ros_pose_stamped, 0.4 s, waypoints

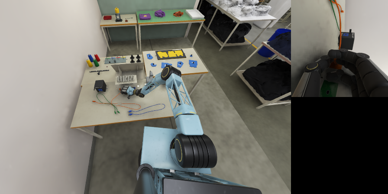R 688 574 63, 20 96 -22, 5 22 98, 2, tips 0 -26 181, 30 -18 147, 0 0 168, -30 -23 138. Base. Camera 8 210 1043, 53 5 -85, 9 -100 0
pose: {position: {x: 0.6876, y: 0.5742, z: 0.0632}, orientation: {x: 0.080, y: 0.777, z: 0.621, w: 0.063}}
gripper: {position: 0.0022}
thumb: {thumb_x: 0.0000, thumb_y: -0.0260, thumb_z: 0.1808}
index: {index_x: 0.0303, index_y: -0.0185, index_z: 0.1475}
middle: {middle_x: 0.0000, middle_y: -0.0004, middle_z: 0.1676}
ring: {ring_x: -0.0303, ring_y: -0.0225, ring_z: 0.1379}
base: {forward: 0.0000, left: 0.0000, turn_left: 0.000}

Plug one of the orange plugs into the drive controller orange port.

pose: {position: {x: 0.6965, y: 0.5752, z: 0.0639}, orientation: {x: 0.079, y: 0.777, z: 0.622, w: 0.062}}
gripper: {position: 0.0000}
thumb: {thumb_x: 0.0000, thumb_y: -0.0088, thumb_z: 0.1744}
index: {index_x: 0.0303, index_y: -0.0179, index_z: 0.1479}
middle: {middle_x: 0.0000, middle_y: -0.0139, middle_z: 0.1601}
ring: {ring_x: -0.0303, ring_y: -0.0205, ring_z: 0.1409}
base: {forward: 0.0001, left: 0.0000, turn_left: 0.000}
